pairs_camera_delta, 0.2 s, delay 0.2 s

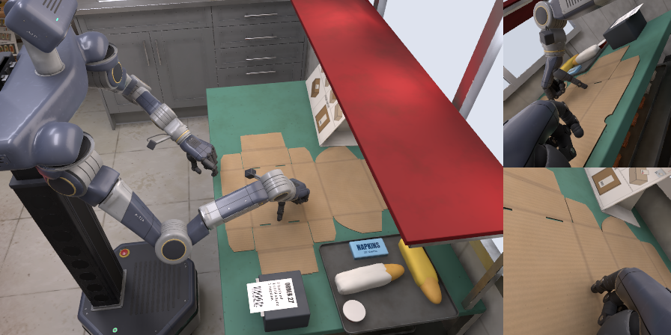R 118 118 1236, 2 70 72, 57 -59 56, 72, tips 13 -12 123, 15 107 123, 6 43 74, -10 40 67, -22 39 60. L -148 25 1300, 29 80 53, -77 -14 63, 33, tips 16 -14 109, 16 -80 111, 6 -44 74, -10 -40 66, -21 -39 60. Base. Camera 982, -1 -70 -72

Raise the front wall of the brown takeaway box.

R: position x=-43 y=+8 z=+0 rotation rx=+0.1 ry=-0.3 rz=+0.2 grip=-1 thumb thumb_x=+4 thumb_y=+1 thumb_z=+1 index index_x=+1 index_y=-1 index_z=+1 middle middle_x=+0 middle_y=+1 middle_z=+0 ring ring_x=-1 ring_y=+1 ring_z=+0 little little_x=+0 little_y=+0 little_z=+0 | L: position x=+0 y=+0 z=+0 grip=-1 thumb thumb_x=+0 thumb_y=+0 thumb_z=+0 index index_x=+0 index_y=+0 index_z=+0 middle middle_x=+0 middle_y=+0 middle_z=+0 ring ring_x=+0 ring_y=+0 ring_z=-1 little little_x=+1 little_y=+0 little_z=-1 | base forward=+0 left=+0 turn_left=+0.0
